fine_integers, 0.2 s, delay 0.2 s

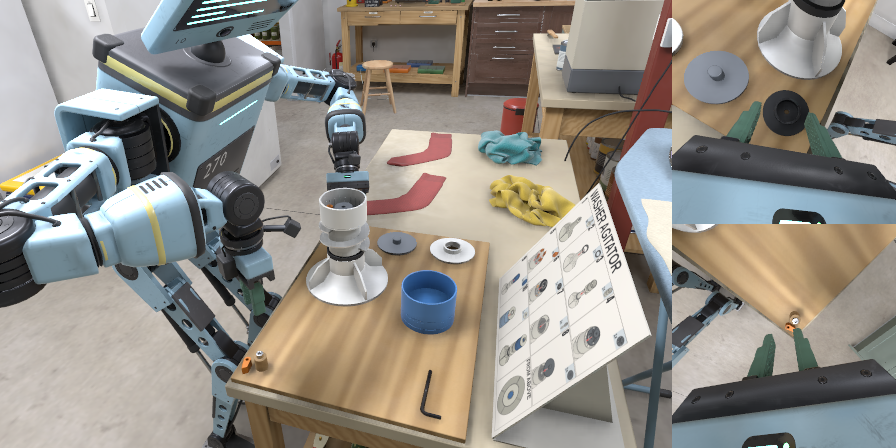R 335 -337 907, 0 0 -100, 79 -61 0, 27. L 371 118 825, 23 -66 -72, -95 -33 0, 62. Camera 698 -890 1443, -29 81 -51, 95 31 -5
33487,-33730,90740,-28188,-13821,-29,2670,37112,11824,82543,20867,-14881,8503,6200

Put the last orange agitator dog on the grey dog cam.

32260,-36945,84755,-29703,-10244,95,2670,37119,11837,82505,20869,-14881,8500,6200
